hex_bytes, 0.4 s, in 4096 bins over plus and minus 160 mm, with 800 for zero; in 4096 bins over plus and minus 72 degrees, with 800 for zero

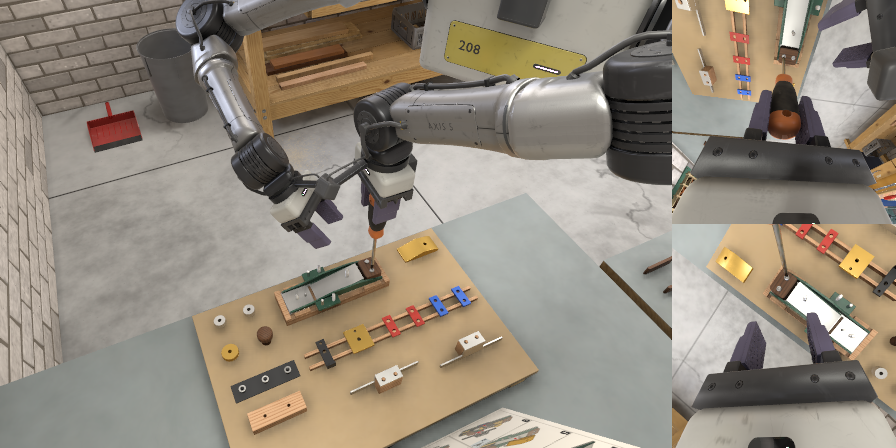R -16 670 559, 63 74 -23, -35 1 -94, 52. L 70 561 515, -1 100 0, -40 -1 92, 31. Base. Camera 808, 0 76 65, 100 0 0

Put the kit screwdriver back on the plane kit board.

8008008008008008007168108247787A183A4A2FFF800800800
